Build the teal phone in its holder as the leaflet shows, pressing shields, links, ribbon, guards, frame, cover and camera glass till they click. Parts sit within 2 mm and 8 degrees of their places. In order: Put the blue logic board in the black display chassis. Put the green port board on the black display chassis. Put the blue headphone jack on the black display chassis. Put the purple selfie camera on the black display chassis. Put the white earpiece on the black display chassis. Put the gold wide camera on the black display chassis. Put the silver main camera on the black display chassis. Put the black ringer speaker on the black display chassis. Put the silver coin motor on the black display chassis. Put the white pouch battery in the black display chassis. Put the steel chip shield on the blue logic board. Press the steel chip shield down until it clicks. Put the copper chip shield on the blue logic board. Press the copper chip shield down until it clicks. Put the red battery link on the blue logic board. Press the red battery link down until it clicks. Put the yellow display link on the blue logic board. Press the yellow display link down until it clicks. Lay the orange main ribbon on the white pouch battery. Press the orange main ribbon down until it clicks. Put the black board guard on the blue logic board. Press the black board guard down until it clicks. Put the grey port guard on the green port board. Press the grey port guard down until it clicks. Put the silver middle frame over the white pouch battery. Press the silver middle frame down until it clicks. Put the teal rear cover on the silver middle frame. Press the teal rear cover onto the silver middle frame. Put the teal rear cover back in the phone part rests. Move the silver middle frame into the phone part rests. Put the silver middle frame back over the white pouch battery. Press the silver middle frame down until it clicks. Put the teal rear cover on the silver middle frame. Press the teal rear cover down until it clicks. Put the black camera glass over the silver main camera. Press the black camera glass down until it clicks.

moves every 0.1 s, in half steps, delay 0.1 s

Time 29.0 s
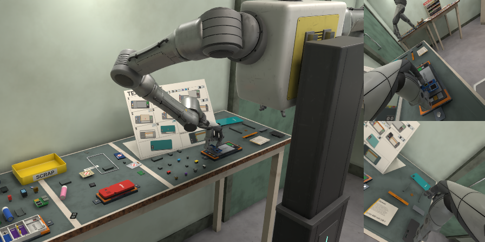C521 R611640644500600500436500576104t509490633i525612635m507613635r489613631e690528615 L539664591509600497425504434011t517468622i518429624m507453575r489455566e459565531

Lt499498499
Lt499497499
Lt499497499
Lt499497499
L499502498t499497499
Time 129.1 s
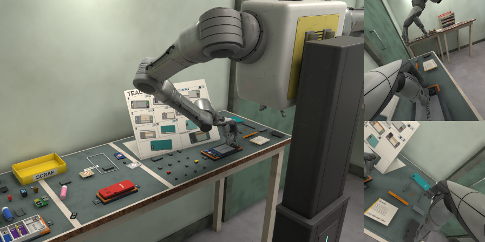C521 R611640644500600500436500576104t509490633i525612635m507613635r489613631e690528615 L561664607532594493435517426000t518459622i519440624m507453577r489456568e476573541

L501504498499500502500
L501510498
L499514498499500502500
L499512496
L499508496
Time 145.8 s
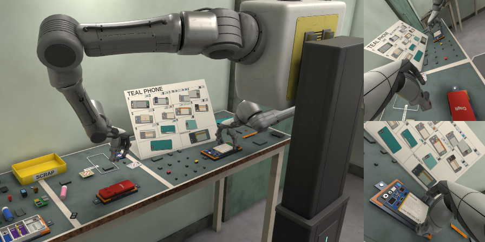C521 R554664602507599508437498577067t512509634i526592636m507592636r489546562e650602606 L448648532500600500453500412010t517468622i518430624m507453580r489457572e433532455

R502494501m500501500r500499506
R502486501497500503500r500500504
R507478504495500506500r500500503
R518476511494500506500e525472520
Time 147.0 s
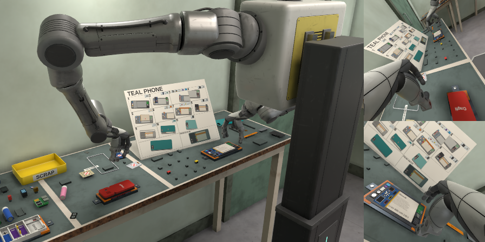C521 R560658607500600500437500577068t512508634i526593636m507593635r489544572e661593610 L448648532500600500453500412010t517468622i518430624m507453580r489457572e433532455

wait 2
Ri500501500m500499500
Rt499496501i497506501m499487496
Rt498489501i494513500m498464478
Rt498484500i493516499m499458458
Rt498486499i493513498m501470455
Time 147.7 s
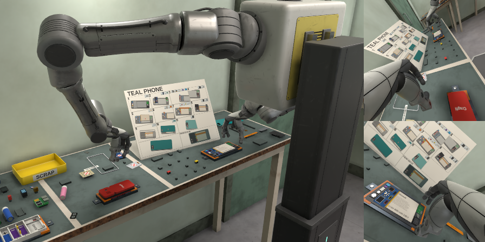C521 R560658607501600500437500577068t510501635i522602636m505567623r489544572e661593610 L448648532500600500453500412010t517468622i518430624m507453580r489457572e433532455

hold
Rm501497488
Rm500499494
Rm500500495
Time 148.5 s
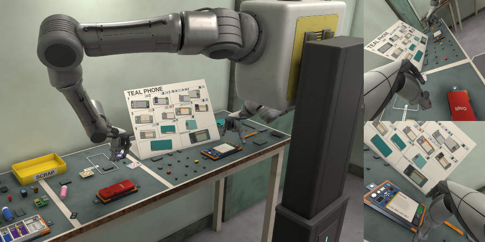C521 R560658607501600500437500577073t509490633i516610635m507547580r489544572e661593610 L448648532500600500453500411008t518458624i517416629m506453591r490458576e433532455

Lt510448479i508446480m499393516r490395532
Li509474485m501411481r493396500
Lt503487489i505490491m502457475r499440481
Lt501496496i502499499m501487489
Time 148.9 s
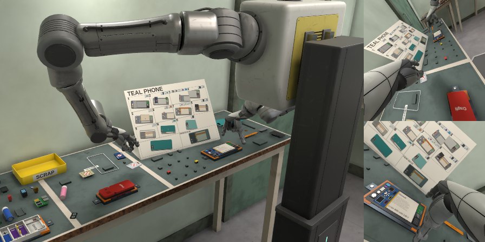C521 R560658607501600500437500577073t509490633i516610635m507547580r489544572e661593610 L448648532500600500453500412037t529400606i526351611m504342617r480354616e433532455

Lt499506500i494522517m499522515r500507505
Lt497522498i490559530m499575522r503549519
Lt494542490i492586523m501608488r507594497
Lt494547484i497576508m503588456r508594458
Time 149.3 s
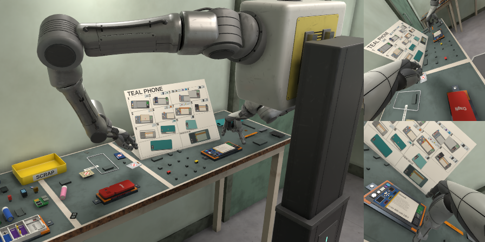C521 R560658607501600500437500577073t509490633i516610635m507547580r489544572e661593610 L448648532500600500453500412000t527418604i518401638m504410632r483401630e433532455

Lt496533484i500542499m503543452r506556442
Lt498515491
Lt500504497i500503499
Lt500502498i500504499m500500494r500500497
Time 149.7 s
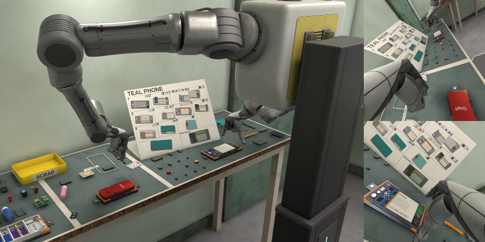C521 R560658607501600500437500577073t509490633i516610635m507547580r489544572e661593610 L448648532500600500453500411000t523451589i518444636m507453585r489457573e433532455

R509496508501502502500t500503501i500497501 L497500505500496500500t500501498i500504499
R520494525501506502500t501507501i500493501 L488502514502488501500
R537490545500512500500t501510501i500490500e527466513 L475504527503478503500
R550484566500518500500t501509501i500490500e535452519 L464506538506470505500
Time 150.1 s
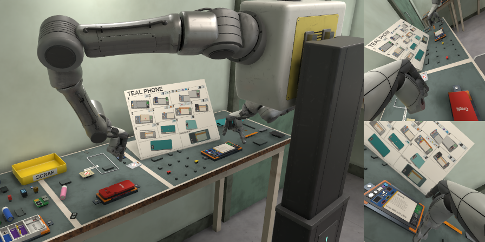C521 R563658610500600500439500579066t509494634i516605636m507547580r489544572e664589611 L446649534500600501458501409000t523452587i519448635m507453580r489457572e434535454

R560482580500520500500t501506500i500491498e541442519 L458506548506466506500
R564482585500522500500i500491496e543440516 L454508549507462508500
R563482583500522500500t498488497i500490492e540440515 L453508552509462508500
R561480584500522500500i500490490e536440514 L453508550511462507500
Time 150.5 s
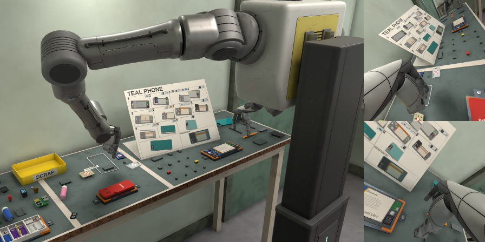C521 R575654626500600500451500587051t511502634i516591633m507547580r489544572e673577614 L437651544496600504482503402000t523452587i519448634m507453580r489457572e436546452

R561480584502520499500i500490492e531442512 L453508550511462507500
R563480583502522499500i501490496e528442510 L452508548510460505500e519572507
R563482583502522499500i501490499 L454510549510462505500
R563482583500522500500i501490500 L453510552510462505500
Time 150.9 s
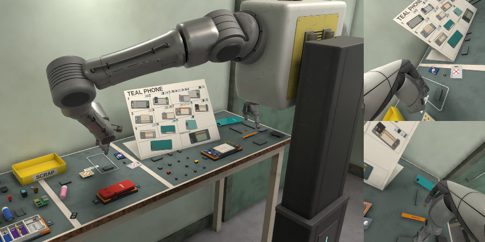C521 R587651644500600500465500594056t509490633i517578624m507547580r489544572e679565616 L427653555491599508508509401000t523452587i519448634m507453580r489457572e439559453

R553484572500518500500t501512502i501496498r500500499 L453510552512462505500
R538488549502512499500t502536502i503484493m500500497r500500497 L453508550512462505500
R521492527502508499500t500504500i500498500m500500501r500499500 L454508548512462507500
R512494513t500497499m500500501r500500501 L454508549512462505500
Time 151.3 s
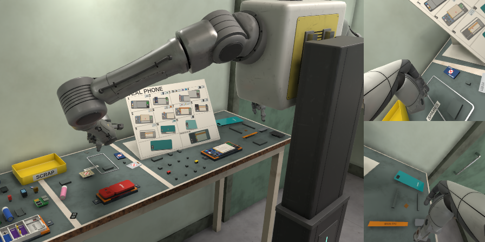C521 R597648657500600500475500597029t512511636i519565620m507547578r489544570e682558617 L417655566487598512534516407000t523452587i519448634m507453580r489457572e444574458

R506496506t499491498 L453510550514462504500
Rt501503499 L451508551514462504500e535564558
Rt502508497 L453508550514464504500e534558565
Rt502509495 L453508552514464504500e537554572
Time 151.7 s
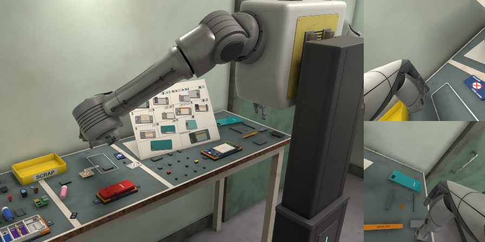C521 R598648658500600500477500597037t511505634i518570623m507547580r489544571e682557617 L407657577482597516556524421000t523452587i519448634m507453580r489457572e451586469

Rt502509492 L459508544513468502500
Rt502509491 L471506534511476501500
Rt502510493 L481504520507484502500
Rt502510496 L491502511503490503500
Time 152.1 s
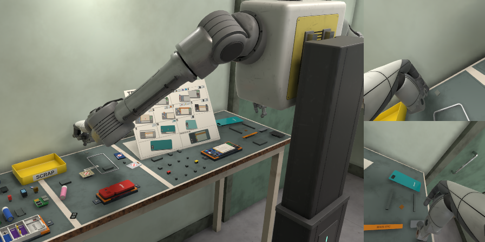C521 R598648658500600500476500597025t514517624i518570623m507547580r489544571e682557617 L400659585478596520571529436000t523452587i519448634m507453580r489457572e456593479

Rt502510499 L495502504502494501500
Rt501509500
Rt501504500 L499502498
Rt501504500
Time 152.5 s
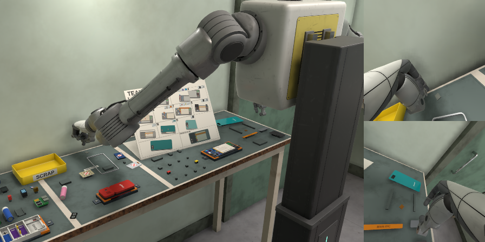C521 R598648658500600500476500597014t516528622i518570623m507547580r489544571e682557617 L398660586477595520573531439000t523452587i519448634m507453580r489457572e458594481

Rt501511497i502489496m500500499r500500499
R501498498t502525491i505476487m500500497r500500497
Rt500500501i500501501m500500501r500499500
Rm500500501r500500501
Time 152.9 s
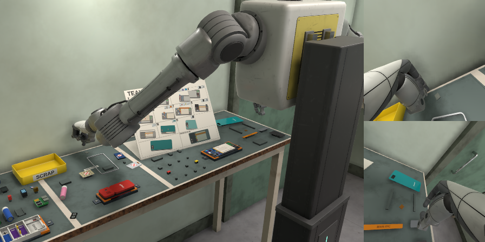C521 R598648658500600500476500597000t519543618i521555617m507547578r489544570e682557617 L399660586477595520573531439000t523452587i519448634m507453580r489457572e458595481

Rt498489504m500500502
hold
Rt500499500
hold
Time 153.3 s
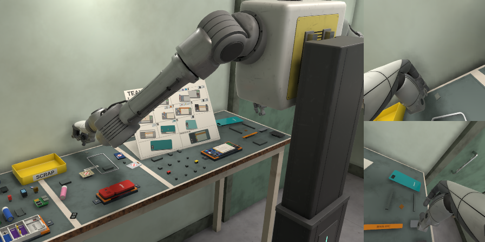C521 R598648658500600500476500597009t517532622i518569624m507547580r489544571e682557617 L399660586477595520573531439000t523452587i519448634m507453580r489457572e458595481

hold
L499496498
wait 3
L507518502
L511536507
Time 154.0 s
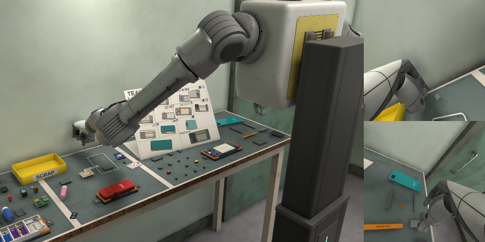C521 R598648658500600500476500597009t517532622i518569624m507547580r489544571e682557617 L398660587477595520573531439000t523452587i519448634m507453580r489457572e458595482

L510540505501500502500
L502528501
L499518496
L501512498
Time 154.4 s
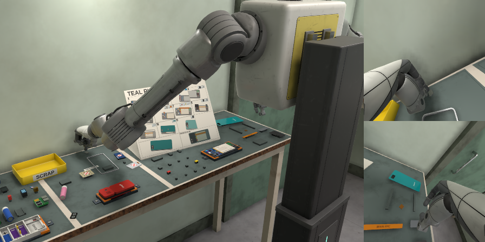C521 R598648658500600500476500597009t517532622i518569624m507547580r489544571e682557617 L400667588476595520572531439000t523452587i519448634m507453580r489457572e463599485

L501506496500500500500
L501504498
hold
L499502496
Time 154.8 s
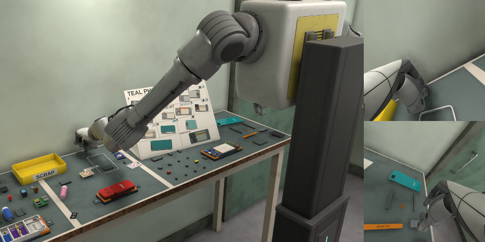C521 R598648658500600500476500597009t517532622i518569624m507547580r489544571e682557617 L400669588476595520572531439000t523452587i519448635m507453580r489457572e463599486

L495502485
L492502473
L489502466
L489502464
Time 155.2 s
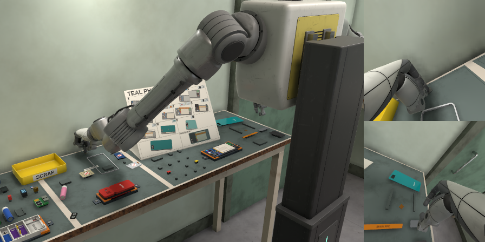C521 R598648658500600500476500597009t517532622i518569624m507547580r489544571e682557617 L399669585476595520572531438000t523452587i518448635m507453580r489457572e463599482

L489502466i500501500
L490498467e489492476
L491498465
L493498469
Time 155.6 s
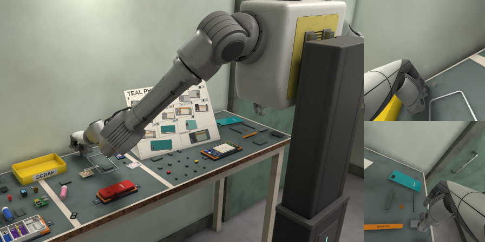C521 R598648658500600500476500597009t517532622i518569624m507547580r489544571e682557617 L397669579476595520572531438000t523452587i519449634m507453580r489457572e461598477

L494494479
L497488490
L499478496
L499468496
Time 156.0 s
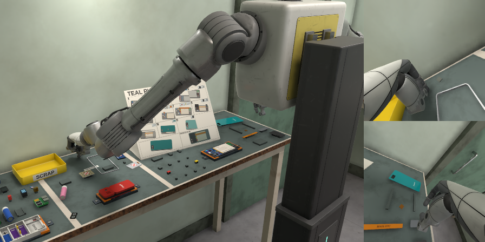C521 R598648658500600500476500597009t517532622i518569624m507547580r489544571e682557617 L396668575476595520572531438000t522452587i519449634m507453580r489457572e460597474

L492460488
L487460479
L488474483
L495490491
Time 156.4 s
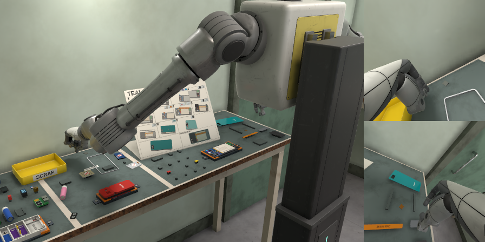C521 R598648658500600500476500597009t517532622i518569624m507547580r489544571e682557617 L394660573476595520572531439000t522452587i519449634m507453580r489457572e456593469

hold
hold
hold
hold
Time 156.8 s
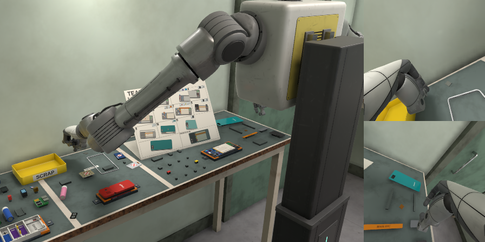C521 R598648658500600500476500597009t517532622i518569624m507547580r489544571e682557617 L393660573476595520572531438000t522452587i519449634m507453580r489457572e456593469

L501502510
L504508526
L506514546501500502500
L507518556
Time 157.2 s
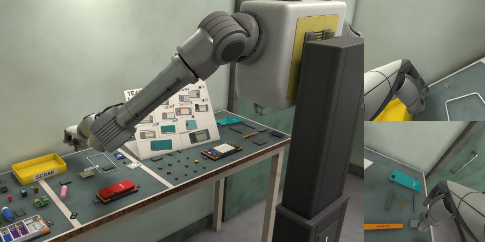C521 R598648658500600500476500597009t517532622i518569624m507547580r489544571e682557617 L394662578476595520572532439000t522452587i519449634m507453580r489457572e457595475

L507524558503500503500
L506524548
L506524527
L502518508502500501500e515506529
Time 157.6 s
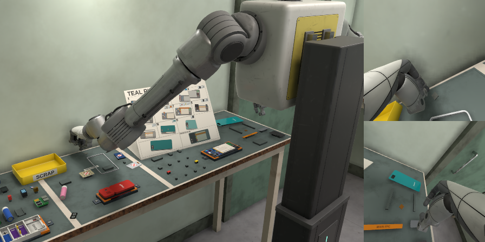C521 R598648658500600500476500597009t517532622i518569624m507547580r489544571e682557617 L395667588475594521572533439000t522452587i519449634m507453580r489457572e462598487

L501514498e508504514
L503508495
L505502496
L508498493
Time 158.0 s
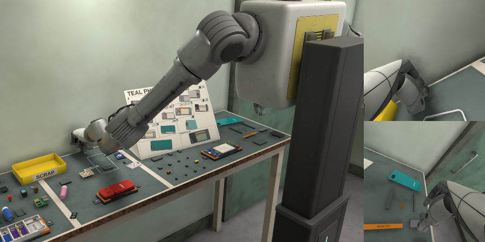C521 R598648658500600500476500597009t517532622i518569624m507547580r489544571e682557617 L396669588474594522572534439000t522452587i519449634m507453580r489457572e464599488

L514498492
L516498491i500499500
L516498491
L514500492
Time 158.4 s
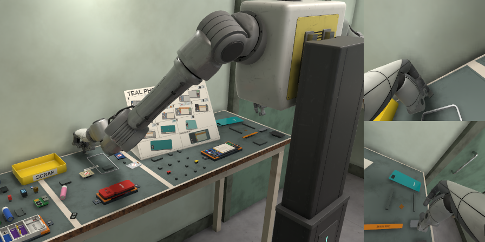C521 R598648658500600500476500597009t517532622i518569624m507547580r489544571e682557617 L398669587474594522572534439000t522452587i519450634m507453580r489457572e464600485

L515500493
L513498494
hold
hold
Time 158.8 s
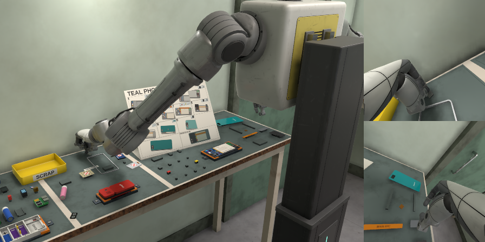C521 R598648658500600500476500597009t517532622i518569624m507547580r489544571e682557617 L401669586474594522572534439000t522453587i519451634m507453580r489457572e464601483

L499496496
L498490499
L496480499i500498501
L497468497
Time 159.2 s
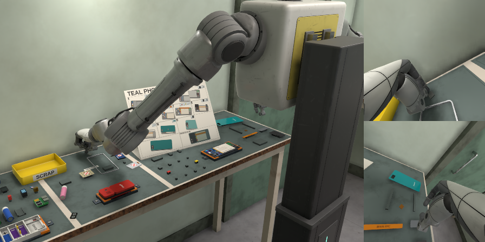C521 R598648658500600500476500597009t517532622i518569624m507547580r489544571e682557617 L400667586474594522572534439000t522453587i519450634m507453580r489457572e463600482

L505458482
L513454469
L512470471
L505486488500500500500
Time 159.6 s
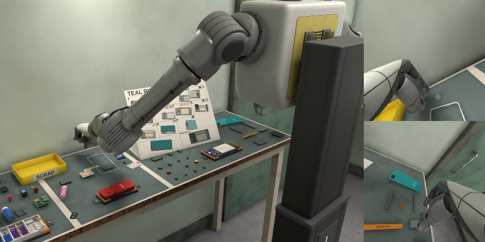C521 R598648658500600500476500597009t517532622i518569624m507547580r489544571e682557617 L402660582474594522572534439000t522452587i519449634m507453580r489457572e460597474

L501498498
hold
hold
hold
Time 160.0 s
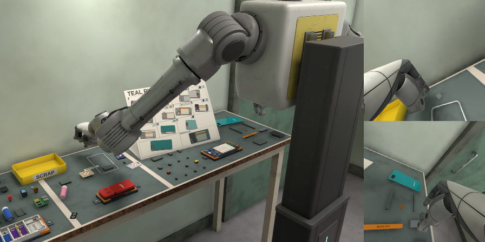C521 R598648658500600500476500597009t517532622i518569624m507547580r489544571e682557617 L402660582474594522572534439000t522452587i519449634m507453580r489457572e460597474

hold
L499500496500494494500
L499502498498488486500
L500502500496482480500e486484523
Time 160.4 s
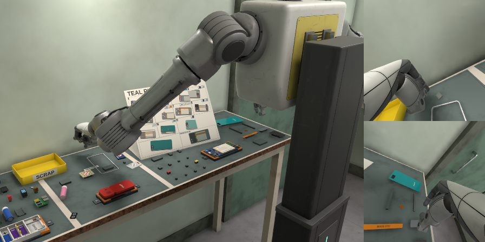C521 R598648658500600500476500597009t517532622i518569624m507547580r489544571e682557617 L402660581478595520575530442000t522452587i519449634m507453580r489457572e459597475

L500502500495478476500
L499502498494474475500
L501502498494474475500
L501504498492474475500
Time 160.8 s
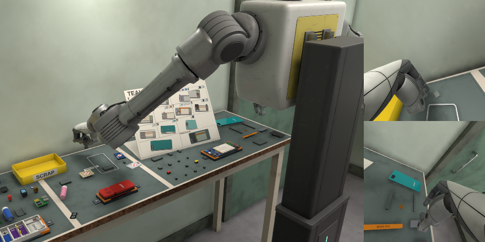C521 R598648658500600500476500597009t517532622i518569624m507547580r489544571e682557617 L403661581492599514588514455000t523452587i519449634m507453580r489457572e457594480

L499504498491476478500
L502502499493482483500
L502500499495490491500
L501498498496496495500
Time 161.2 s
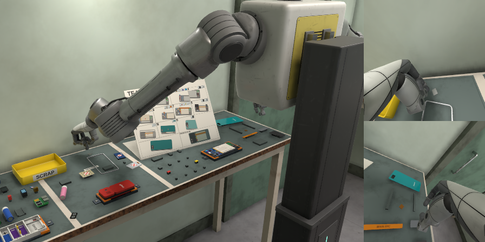C521 R598648658500600500476500597009t517532622i518569624m507547580r489544571e682557617 L403662581502600509594501466000t523452587i519449634m507453580r489457572e457593486

hold
L499498496
hold
hold
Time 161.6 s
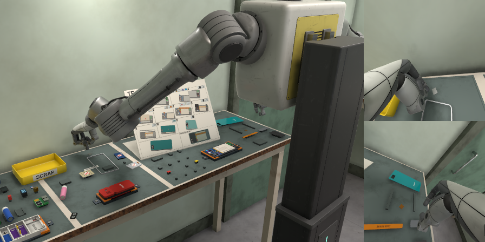C521 R598648658500600500476500597009t517532622i518569624m507547580r489544571e682557617 L403662581503600508594500467000t523452587i519449634m507453580r489457572e457593486

hold
Lt500500502i499497501
Lt498502519i497482504
Lt493519541i497461504
Lt489543544i498449500
Lt489554527i500457496
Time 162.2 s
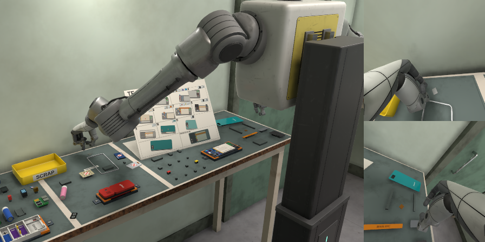C521 R598648658500600500476500597009t517532622i518569624m507547580r489544571e682557617 L403662581503600508594500467019t516468626i516414639m507453580r489457572e457593486

Lt493538508
Lt497521498
Li500496499
hold
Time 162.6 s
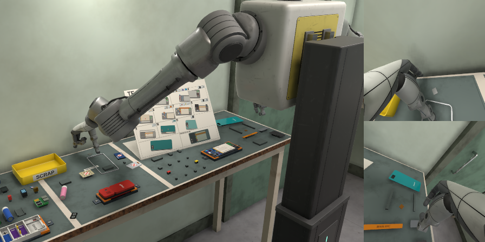C521 R598648658500600500476500597009t517532622i518569624m507547580r489544571e682557617 L403662581503600508594500467073t509510633i516389635m507453580r489457572e457593486

Lt501496500i500503500
Lt501492501i500508501
Lt502489501i500511501
Lt502489500i500510500
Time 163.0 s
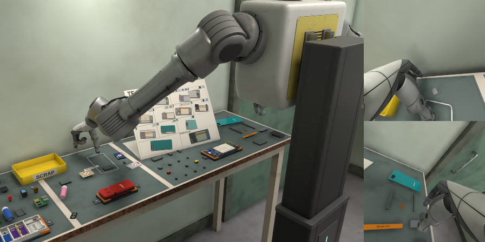C521 R598648658500600500476500597009t517532622i518569624m507547580r489544571e682557617 L403662581503600508594500467061t510502634i516396635m507453580r489457572e457593486

Lt502490499i500510499
Lt502490496i500510495
Lt502490493i500511492
Lt503490490i500510489
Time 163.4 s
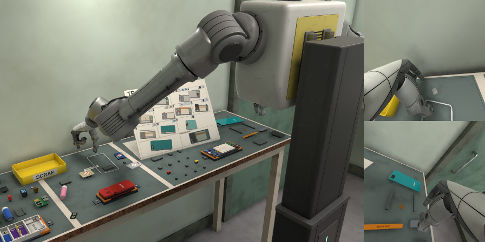C521 R598648658500600500476500597009t517532622i518569624m507547580r489544571e682557617 L403662581503600508594500467037t513486629i517413629m507453580r489457572e457593486

Lt502490492i500510493
Lt502490495i501509496
Lt501492498i501510499
Li501505500
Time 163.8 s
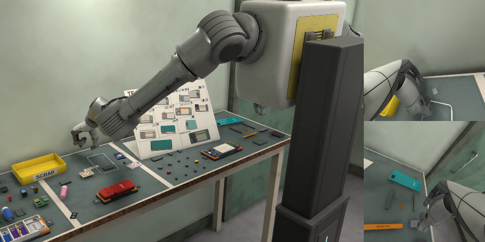C521 R598648658500600500476500597009t517532622i518569624m507547580r489544571e682557617 L403662581503600508594500467022t515476622i517423623m507453580r489457572e457593486

Li500505500
Lt500497500i500503500
Lt500498500
Lt501496500
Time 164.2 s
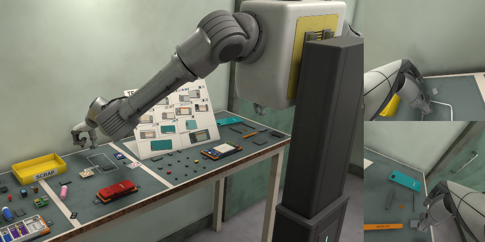C521 R598648658500600500476500597009t517532622i518569624m507547580r489544571e682557617 L403662581503600508594500467016t516473622i518428624m507453580r489457572e457593486

Lt500493498i501508497m500500499r500500498
Lt500499500i500501500m500500501r500500499
Lt500496499i500504499m500500501
Lt500501501i500497502r500500501
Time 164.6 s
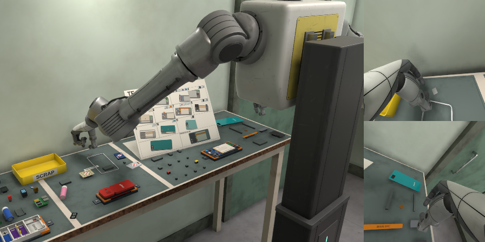C521 R598648658500600500476500597009t517532622i518569624m507547580r489544571e682557617 L403662581503600508594500467010t517469621i518431623m507453580r489457571e457593486

Li500498501
hold
hold
Lt500501500
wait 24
L503508503501498502500
